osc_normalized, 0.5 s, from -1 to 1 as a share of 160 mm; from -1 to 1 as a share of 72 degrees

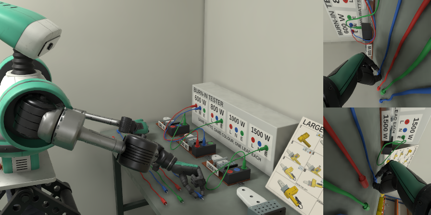R 549 -191 811, 4 -76 -65, 100 1 5, 4, tips 13 34 124, 15 63 127, 6 43 74, -10 40 66, -22 39 59. L 532 394 812, 1 76 -65, -100 -4 -7, 2, tips 13 -35 125, 15 -59 127, 6 -44 74, -10 -40 66, -22 -39 60. Base. Camera -23 -1177 1559, 38 86 -34, 91 -41 -2

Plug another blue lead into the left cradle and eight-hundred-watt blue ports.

[-0.003, 0.004, -0.005, 0.000, 0.000, 0.000, 1.00, 0.015, 0.094, -0.039, 0.020, -0.102, -0.043, 0.001, 0.000, -0.018, 0.000, 0.000, -0.020, 0.005, 0.000, -0.019, 0.000, 0.000, 0.000, 0.000, 0.000, 0.000, 1.00, 0.011, -0.133, -0.053, 0.026, 0.126, -0.061, 0.001, -0.001, -0.034, 0.001, 0.003, -0.035, 0.006, -0.001, -0.026, 0.000, 0.000, 0.000]
